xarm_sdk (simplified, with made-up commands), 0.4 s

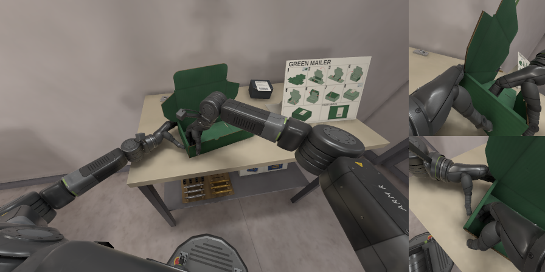R 437 152 916, -42 -3 -91, 67 66 -34, 57, tips 14 9 125, 21 82 125, 4 81 125, -12 82 121, -28 85 109. L 504 208 930, 31 -89 -34, -93 -21 -31, 96, tips 15 26 115, 21 -120 116, 4 -120 117, -12 -121 113, -28 -116 93. Base. Head 13 45. Camera 90 21 1384, 66 16 -73, 23 -97 -1
right.set_servo_cartesian([436.9, 151.8, 916.0, -159.6, -14.8, 129.1])
right.set_gripper_position(508)
right.move_thumb(14.1, 9.3, 124.8)
right.move_index(20.6, 81.9, 125.3)
right.move_middle(4.0, 81.5, 124.9)
right.move_ring(-12.1, 81.8, 121.4)
right.move_little(-27.6, 84.6, 109.4)
left.set_servo_cartesian([504.2, 208.0, 929.7, -137.9, -62.9, -116.0])
left.set_gripper_position(850)
left.move_thumb(15.1, 25.8, 115.1)
left.move_index(21.2, -120.0, 115.6)
left.move_middle(4.2, -120.4, 116.8)
left.move_ring(-12.5, -120.9, 112.8)
left.move_little(-28.0, -116.2, 93.2)
base.move(0.0, 0.0, 0.0)
head.move(13.1, 44.8)

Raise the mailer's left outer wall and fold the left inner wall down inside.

right.set_servo_cartesian([434.6, 151.2, 903.6, -159.4, -14.8, 129.2])
right.set_gripper_position(470)
right.move_thumb(15.5, 13.5, 123.8)
right.move_index(20.9, 82.1, 125.4)
right.move_middle(4.1, 81.6, 124.9)
right.move_ring(-12.1, 82.0, 121.4)
right.move_little(-27.6, 84.8, 109.4)
left.set_servo_cartesian([504.1, 206.6, 928.7, -138.2, -62.8, -115.9])
left.set_gripper_position(848)
left.move_thumb(15.1, 26.1, 115.0)
left.move_index(21.0, -118.7, 115.8)
left.move_middle(4.2, -120.3, 116.8)
left.move_little(-28.4, -117.0, 92.3)
